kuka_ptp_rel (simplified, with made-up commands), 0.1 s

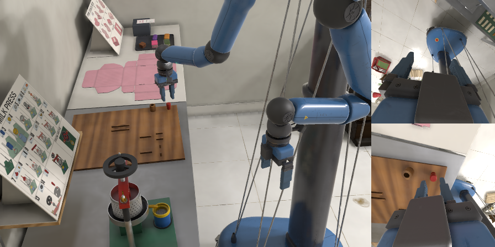R joints 66 16 63 0 -79 22, 259 -620 77, 0 0 -100, -100 -4 0, 34. L joints 0 -35 141 0 -106 0, 220 215 245, 0 0 -100, 0 -100 0, 94. Torso joints 830. Base. Camera 801 1038 1115, -29 -77 -57, -92 38 -5

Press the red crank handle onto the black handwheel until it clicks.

R: PTP_REL {A1 0.12, A2 0.69, A3 -2.55, A4 0.00, A5 1.86, A6 -0.12}
L: PTP_REL {A1 -0.08, A2 0.01, A3 0.00, A4 -0.01, A5 -0.02, A6 0.07}
